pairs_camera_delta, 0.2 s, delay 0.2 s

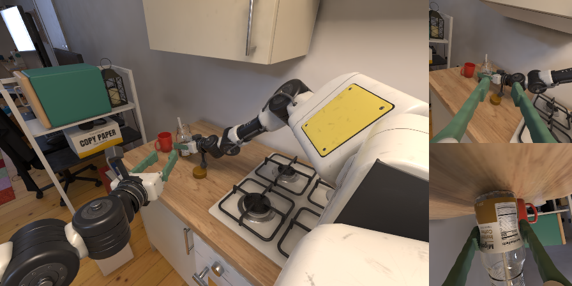R -151 -2 967, -61 -7 79, -75 34 -56, 77. L -145 40 547, 16 -39 91, 98 -5 -19, 45. Camera 577, 0 -85 -52

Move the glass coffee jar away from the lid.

R: position x=+1 y=+7 z=+4 rotation rx=+0.0 ry=+0.5 rz=+0.5 grip=-10 | L: position x=+1 y=+0 z=-1
